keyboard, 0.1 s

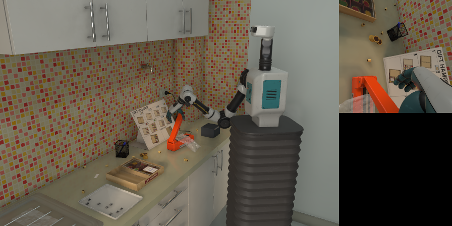R 38 637 1926, 16 92 35, -98 20 -7, 74, tips 15 0 125, 21 90 125, 4 89 125, -12 89 122, -28 107 100. Base. Camera 860, -1 29 96, 100 2 0

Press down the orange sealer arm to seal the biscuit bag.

> a3 r7 w3 e4 x7 thumb 0 1 0 index 0 -2 0 middle 0 -2 0 ring 0 -2 0
